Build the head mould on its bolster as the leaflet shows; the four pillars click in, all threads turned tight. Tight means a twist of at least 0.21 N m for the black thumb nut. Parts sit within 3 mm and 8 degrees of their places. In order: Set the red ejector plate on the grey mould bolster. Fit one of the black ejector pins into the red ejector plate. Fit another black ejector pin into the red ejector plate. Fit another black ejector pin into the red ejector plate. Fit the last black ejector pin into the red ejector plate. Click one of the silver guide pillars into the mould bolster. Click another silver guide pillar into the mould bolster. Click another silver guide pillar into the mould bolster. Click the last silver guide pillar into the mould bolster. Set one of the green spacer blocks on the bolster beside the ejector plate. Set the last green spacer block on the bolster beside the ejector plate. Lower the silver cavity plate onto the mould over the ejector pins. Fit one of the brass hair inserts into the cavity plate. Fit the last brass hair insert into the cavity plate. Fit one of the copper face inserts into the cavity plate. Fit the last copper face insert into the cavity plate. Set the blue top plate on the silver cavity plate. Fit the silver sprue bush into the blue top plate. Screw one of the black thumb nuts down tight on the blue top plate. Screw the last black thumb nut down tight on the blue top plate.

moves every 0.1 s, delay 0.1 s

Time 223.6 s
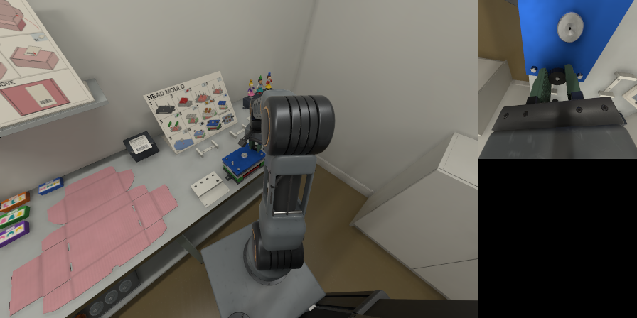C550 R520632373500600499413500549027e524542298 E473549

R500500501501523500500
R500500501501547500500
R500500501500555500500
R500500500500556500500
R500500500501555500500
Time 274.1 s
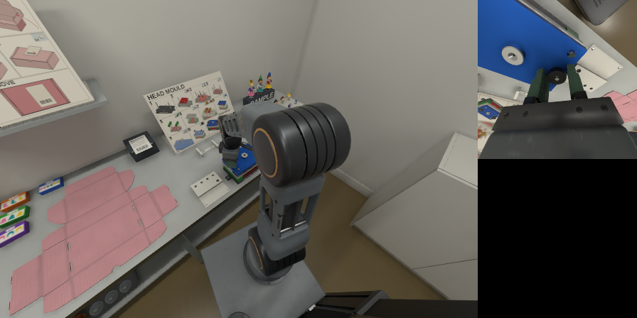C550 R494632351500600499494499400034e520539283 E473549

R500500500500444500500
R500500500500445500500
R500500500500445500500
R500500500500445500500
R500500500500444500500
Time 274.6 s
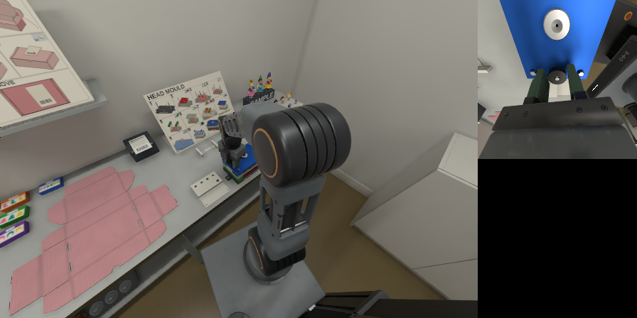C550 R494632351500600500583500445034e520539283 E473549

R500500500500444500500
R500500500500444500500
R500500500500444499500
R500500500500445499500
R500500500500445500500
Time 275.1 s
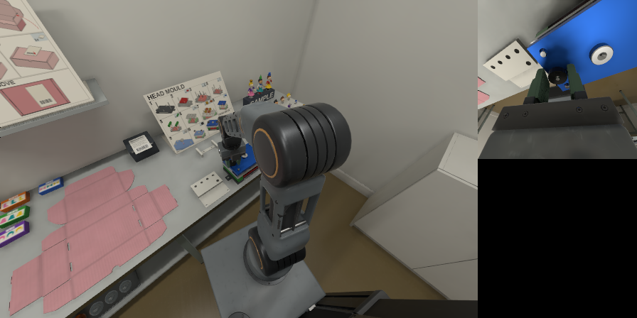C550 R494632351500600500589500545034e520539283 E473549

R501500500499445500500
R500500500500444500500
R500500501500444500500
R500500500500444500500
R500500500500445500500
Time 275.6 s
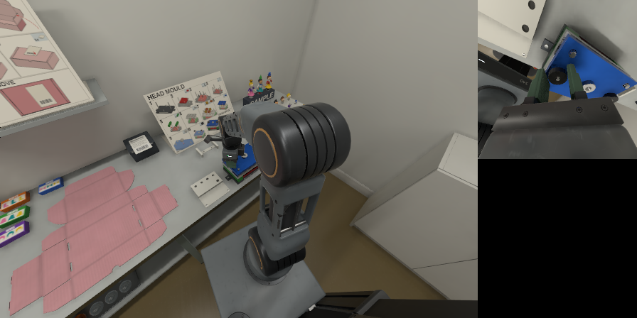C550 R495632351500600499507501600034e520539283 E473549

R500500500500444500500
R500500500500445500500
R500500500500445500500
R500500500500445500500
R500500500500448500500
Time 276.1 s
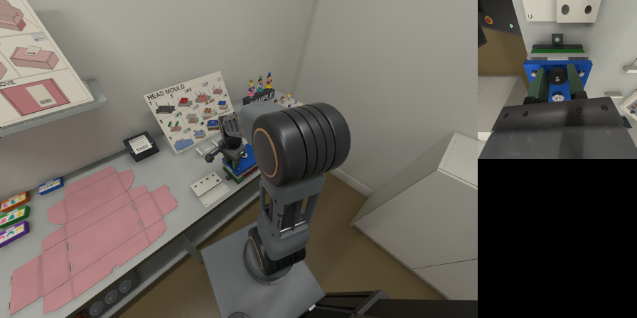C550 R495632351500600499417500556034e520539283 E473549

R500500500500467500500
hold
R500499500500498500500
R500499500500500500466
R500500500
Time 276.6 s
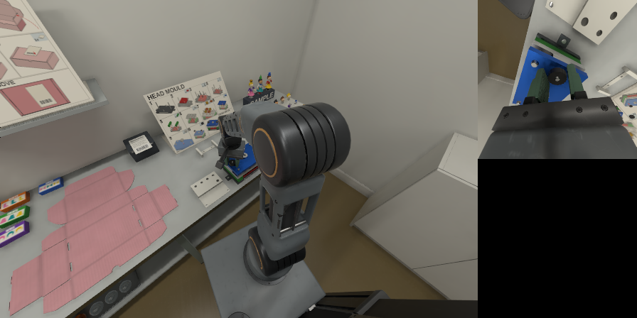C550 R494632351500600499402500520034e520539283 E473549

hold
hold
hold
hold
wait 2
R500500500500523500500
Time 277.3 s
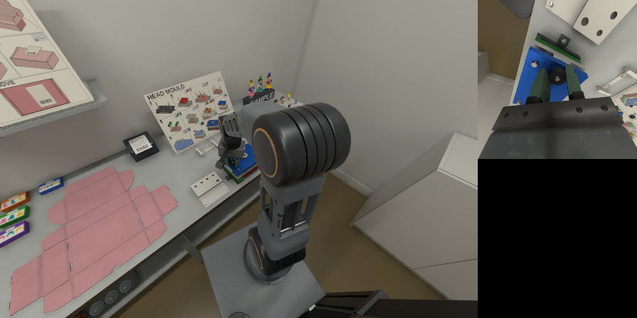C550 R495632351500600499402500520029e520539283 E473549

R500500500500546500500
R500500500500555500500
R500500500500556500500
R500500500500556500500
R500500500500555500500
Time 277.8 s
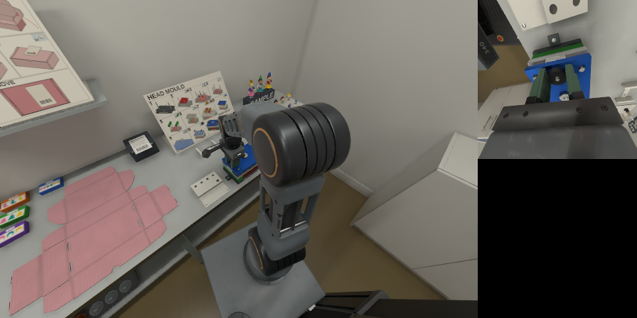C550 R494632351500600499451501587029e520539283 E473549

R501500500500556500500
R501500500500556500500
R501500500500556500500
R501500499500555500500
R501500499500556500500
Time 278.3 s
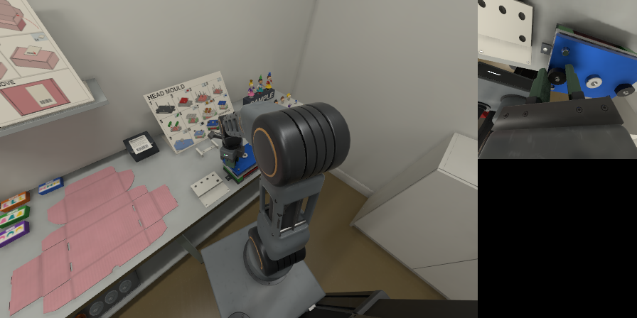C550 R495632351500600499551501586029e520539283 E473549

R500500499500556500500
R500500499500555500500
R500500499500555500500
R500500499500555500500
R500500499500556500500
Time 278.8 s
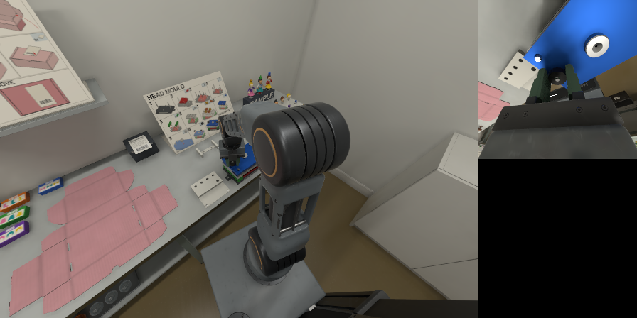C550 R495632351500600499600500500029e520539283 E473549

R500500499500556500500
R500500499500555500500
R500500499500555500500
R500500499500556500500
R499500499500556500500
